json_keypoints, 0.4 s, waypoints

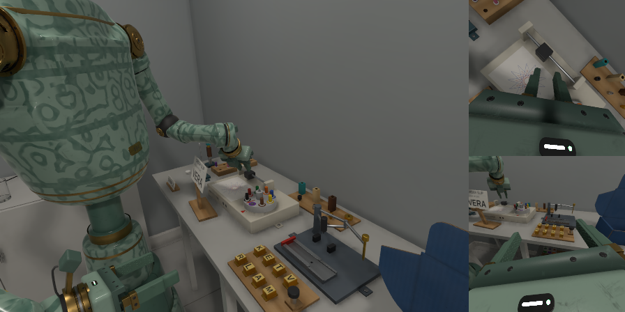R 298 -256 175, 65 76 -8, 75 -61 25, 110. L 378 308 139, 17 59 -79, 96 -28 0, 26. Base. Camera 543 -630 543, -19 92 -35, 98 18 -8
{"right": {"points": [220.6, -346.8, 184.2, 249.5, -215.9, 158.4, 346.9, -295.5, 191.2]}, "left": {"points": [357.7, 237.5, 233.6, 400.5, 301.3, 138.6, 355.9, 314.3, 138.5]}, "base": [0.0, 0.0, 0.000]}

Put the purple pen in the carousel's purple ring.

{"right": {"points": [220.6, -346.8, 184.1, 249.5, -215.9, 158.3, 346.9, -295.5, 191.1]}, "left": {"points": [326.8, 345.4, 234.1, 336.3, 421.3, 138.8, 290.6, 413.1, 139.0]}, "base": [-0.1, 0.1, 0.000]}
